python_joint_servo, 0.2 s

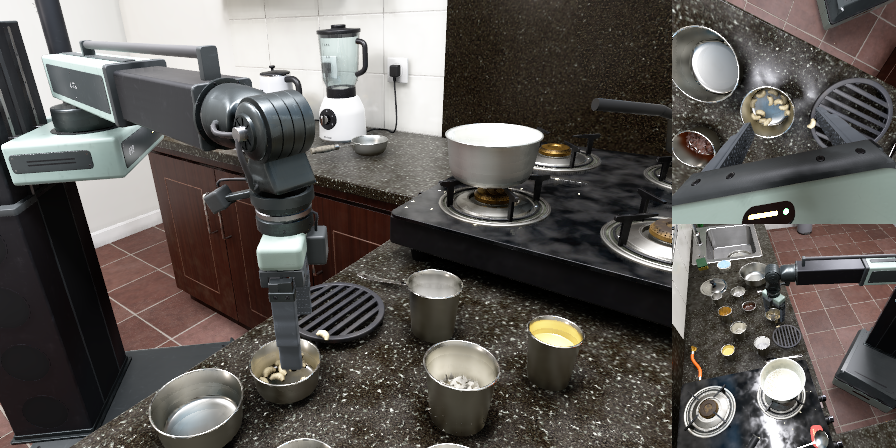R joints 55 260 0 -90 -47, 503 -636 66, 1 0 -100, 14 99 0, 97. Torso joints 662. Camera 527 -1128 429, 6 91 -41, 100 -9 -5
arm.servo_j([0.953, 0.260, 0.003, -1.567, -0.814])
arm.gripper.move(0.097)
torso.move(0.662)

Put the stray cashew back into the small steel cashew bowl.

arm.servo_j([0.936, 0.257, 0.005, -1.575, -0.587])
arm.gripper.move(0.094)
